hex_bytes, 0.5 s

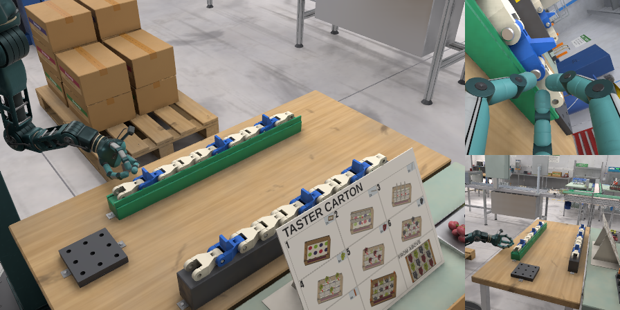R -335 850 1094, 60 0 -80, -69 -50 -52, 11, tips 0 -17 151, 11 6 150, -11 6 150. Base. Camera 921, -2 59 81, 100 4 0

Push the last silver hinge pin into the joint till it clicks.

A179375AE7A784582086980079580B84581B8087DF810808800800800
